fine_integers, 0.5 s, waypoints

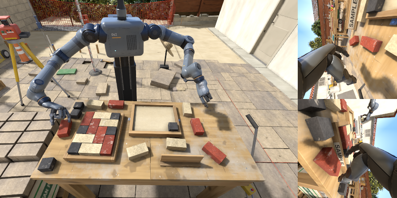R 502 -458 85, 69 2 -72, 9 99 11, 50, tips 17 1 124, 28 91 125, 6 44 75, -13 40 67. L 600 459 177, 29 61 -74, -91 42 0, 50, tips 17 -1 123, 28 -91 125, 6 -44 75, -13 -40 67. Base. Camera 1111 -86 759, -70 21 -68, 24 97 4
50240,-45776,8484,1588,23751,904,5027,1688,77,12382,2762,9122,12507,560,4386,7499,-1308,4001,6662,59980,45889,17711,-13309,20807,5097,5009,1652,-68,12331,2760,-9103,12483,560,-4351,7480,-1312,-4035,6661,0,0,0

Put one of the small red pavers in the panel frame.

50321,-45698,5260,1378,23776,940,4113,1697,695,12382,2731,8299,12505,560,4392,7475,-1329,4006,6638,59993,45822,17752,-13321,20789,5084,5011,1622,-46,12321,2782,-9170,12479,560,-4353,7491,-1341,-4069,6492,1,0,0
